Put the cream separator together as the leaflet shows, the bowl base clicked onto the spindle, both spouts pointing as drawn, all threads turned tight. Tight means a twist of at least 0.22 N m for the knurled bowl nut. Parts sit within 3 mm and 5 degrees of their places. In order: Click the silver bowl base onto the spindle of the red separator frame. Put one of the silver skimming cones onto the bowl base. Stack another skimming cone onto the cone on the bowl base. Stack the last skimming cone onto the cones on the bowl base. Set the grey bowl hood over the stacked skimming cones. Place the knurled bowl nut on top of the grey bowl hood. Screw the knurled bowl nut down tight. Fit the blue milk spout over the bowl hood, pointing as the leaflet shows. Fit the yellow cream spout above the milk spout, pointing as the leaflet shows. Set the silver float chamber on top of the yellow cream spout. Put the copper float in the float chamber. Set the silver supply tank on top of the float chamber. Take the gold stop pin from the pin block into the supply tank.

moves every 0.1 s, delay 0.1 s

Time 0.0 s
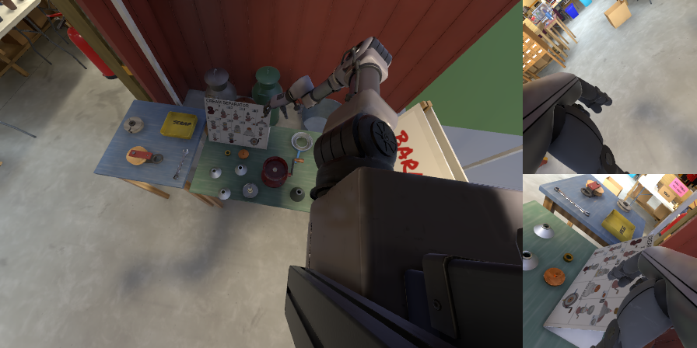C569 R522689409500600500401500516096t515488623i526605624m505606625r484606622l460602603e574580363 L378695149500600500599500483096t515512623i526395624m505394625r484394622l460398603e481635156 E420569

hold
R500501499
R498503497501501500500
R494507493501502501500
R489512486502502502500
R484517479503503502500
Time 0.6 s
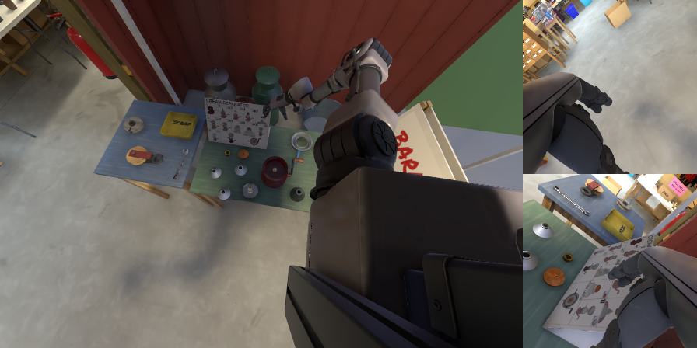C569 R521691408500600501402499518096t515488623i526605624m505606625r484606622l460602603e575581363 L378695149500600500599500483096t515512623i526395624m505394625r484394622l460398603e481635156 E420569

R476519470502503502500
R468519462501502502500
R458518451
R448515442499499501500
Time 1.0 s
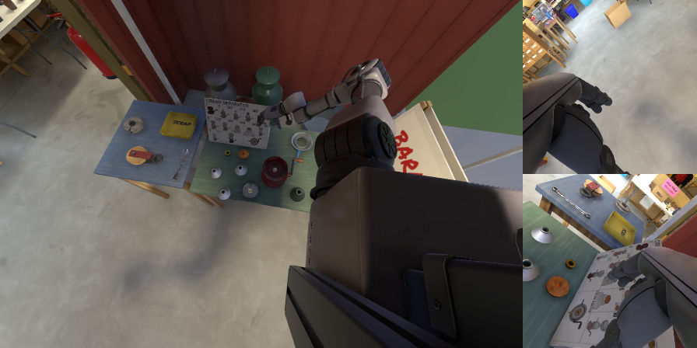C569 R511698396497600504402496521096t515488623i526605624m505606625r484606622l460602603e580592356 L378695149500600500599500484096t515512623i526395624m505394625r484394622l460398603e481635156 E420569

R441508433497496501500
R443501430497493499500
R449495431498490496500
R452488430498488496500
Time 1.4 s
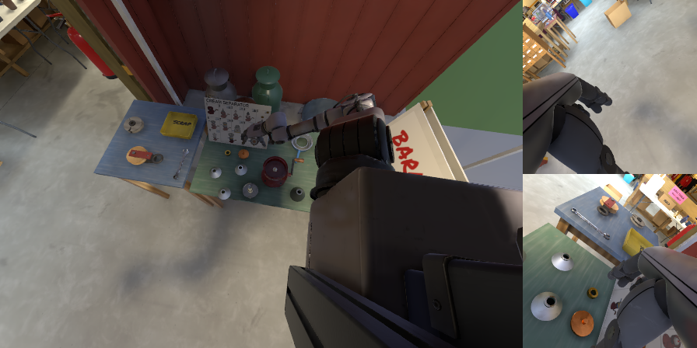C569 R489702370496600501402496517096t515488623i526605624m505606625r484606622l460602603e580611345 L378695148500600500599500484096t515512623i526395624m505394625r484394622l460398603e481635156 E420569

R455480432498486496500
R457473435498484497500
R460467439498483498500
R468464447499484500500
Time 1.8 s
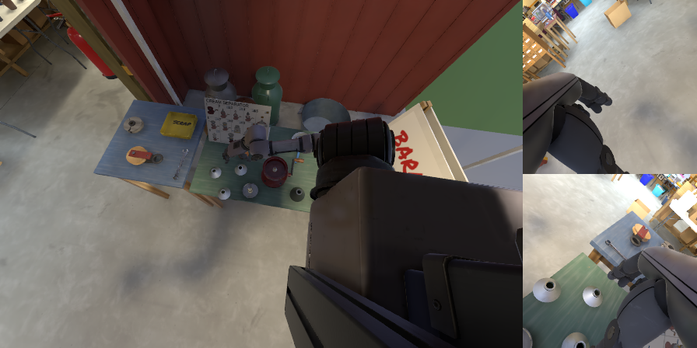C569 R470695342502600499400502497096t515488623i526605624m505606625r484606622l460602603e572629330 L378695149500600500599500484096t515512623i526395624m505394625r484394622l460398603e481635156 E420569

R474463454500485500500
R479466462500486501500
R483469468500488501500
R489475476500490501500
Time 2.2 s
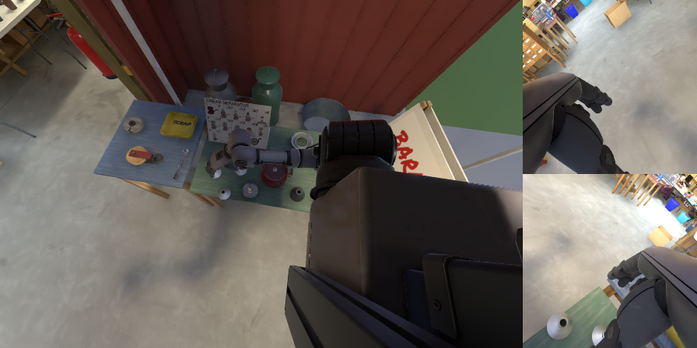C569 R458680322501600499403501476096t515488623i526605624m505606625r484606622l460602603e560640318 L378695149500600500599500484096t515512623i526395624m505394625r484394622l460398603e481635156 E420569

R494483485500493500500
R496490492500496500500
hold
hold
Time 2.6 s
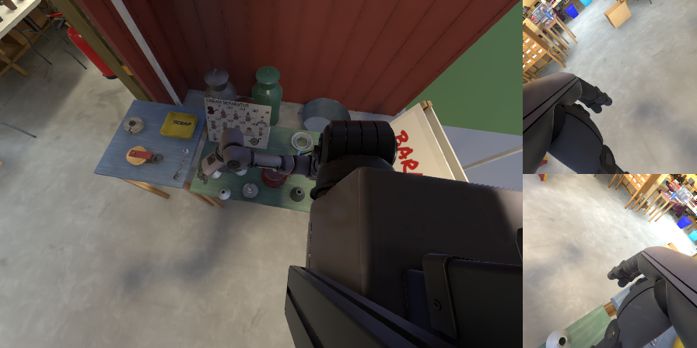C569 R455672314500600500406500465096t515488623i526605624m505606625r484606622l460602603e554643312 L378695149500600500599500484096t515512623i526395624m505394625r484394622l460398603e481635156 E420569

R501500500500500500500
hold
R500500500
Lr500502500
